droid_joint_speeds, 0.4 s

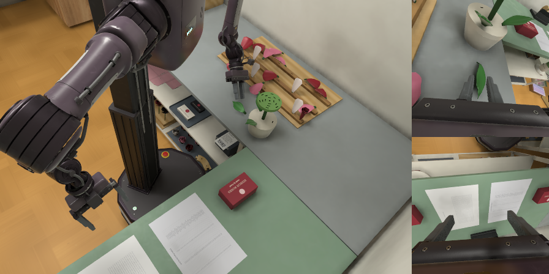R joints -40 102 -83 119 59 -10 105, 70 -450 962, 42 0 -91, 42 89 19, 110. L joints 27 62 -121 71 42 26 -96, 261 319 798, 44 -64 -63, -56 -74 36, 25. Torso joints 917. Base. Camera 396 -689 1822, -15 57 -81, 93 36 8

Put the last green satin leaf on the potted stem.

[0.00, 0.00, 0.00, 0.00, 0.00, 0.00, 0.00, 0.00, -0.03, -0.04, 0.01, -0.07, 0.03, 0.03, 0.00, 0.77, 0.000, 0.000, 0.000, 0.000]
